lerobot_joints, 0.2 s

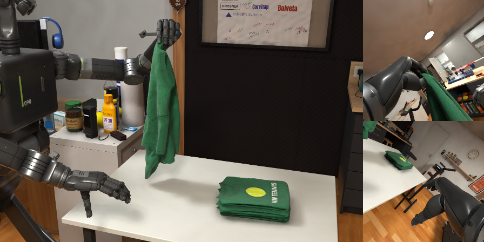R joints 114 67 -145 109 -27 -14 122, 513 -293 953, 39 17 -91, 82 38 43, 96, tips 15 -12 123, 21 106 124, 4 106 125, -13 107 122, -28 104 102. L joints 75 43 -38 87 -47 48 136, 524 111 1343, 26 -83 -49, -15 46 -87, 0, tips 15 -46 122, 24 -58 126, 4 -55 125, -12 -50 122, -27 -51 109. Torso joints 337. Base. Camera 1019 -1165 1531, -30 90 -32, 95 32 0
{"right_j1.pos": 114.1, "right_j2.pos": 66.7, "right_j3.pos": -145.0, "right_j4.pos": 109.0, "right_j5.pos": -27.5, "right_j6.pos": -13.7, "right_j7.pos": 122.4, "right_grip.pos": 100, "right_thumb_x.pos": 15.0, "right_thumb_y.pos": -12.1, "right_thumb_z.pos": 123.1, "right_index_x.pos": 21.1, "right_index_y.pos": 105.7, "right_index_z.pos": 124.2, "right_middle_x.pos": 4.0, "right_middle_y.pos": 106.4, "right_middle_z.pos": 125.3, "right_ring_x.pos": -12.5, "right_ring_y.pos": 106.7, "right_ring_z.pos": 121.6, "right_little_x.pos": -28.1, "right_little_y.pos": 104.4, "right_little_z.pos": 102.2, "left_j1.pos": 74.7, "left_j2.pos": 43.1, "left_j3.pos": -38.3, "left_j4.pos": 86.8, "left_j5.pos": -47.2, "left_j6.pos": 47.6, "left_j7.pos": 136.5, "left_grip.pos": 0, "left_thumb_x.pos": 15.2, "left_thumb_y.pos": -46.3, "left_thumb_z.pos": 121.7, "left_index_x.pos": 24.2, "left_index_y.pos": -57.7, "left_index_z.pos": 126.2, "left_middle_x.pos": 4.3, "left_middle_y.pos": -54.7, "left_middle_z.pos": 125.1, "left_ring_x.pos": -12.4, "left_ring_y.pos": -49.8, "left_ring_z.pos": 121.7, "left_little_x.pos": -27.2, "left_little_y.pos": -51.2, "left_little_z.pos": 109.2, "t1.pos": 336.6, "forward.pos": 0.0, "left.pos": 0.0, "turn_left.pos": 0.0}

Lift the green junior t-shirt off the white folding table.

{"right_j1.pos": 114.0, "right_j2.pos": 66.7, "right_j3.pos": -145.0, "right_j4.pos": 109.0, "right_j5.pos": -27.5, "right_j6.pos": -13.7, "right_j7.pos": 122.5, "right_grip.pos": 100, "right_thumb_x.pos": 14.9, "right_thumb_y.pos": -12.0, "right_thumb_z.pos": 123.1, "right_index_x.pos": 21.1, "right_index_y.pos": 105.6, "right_index_z.pos": 124.3, "right_middle_x.pos": 3.9, "right_middle_y.pos": 106.3, "right_middle_z.pos": 125.3, "right_ring_x.pos": -12.6, "right_ring_y.pos": 106.7, "right_ring_z.pos": 121.6, "right_little_x.pos": -28.2, "right_little_y.pos": 104.3, "right_little_z.pos": 102.2, "left_j1.pos": 75.0, "left_j2.pos": 42.9, "left_j3.pos": -38.2, "left_j4.pos": 87.1, "left_j5.pos": -47.2, "left_j6.pos": 46.3, "left_j7.pos": 137.0, "left_grip.pos": 0, "left_thumb_x.pos": 18.2, "left_thumb_y.pos": -67.6, "left_thumb_z.pos": 110.4, "left_index_x.pos": 20.3, "left_index_y.pos": -39.4, "left_index_z.pos": 118.1, "left_middle_x.pos": 4.6, "left_middle_y.pos": -46.9, "left_middle_z.pos": 121.7, "left_ring_x.pos": -12.4, "left_ring_y.pos": -50.6, "left_ring_z.pos": 121.7, "left_little_x.pos": -27.1, "left_little_y.pos": -51.2, "left_little_z.pos": 109.2, "t1.pos": 336.6, "forward.pos": 0.0, "left.pos": -0.1, "turn_left.pos": 0.0}
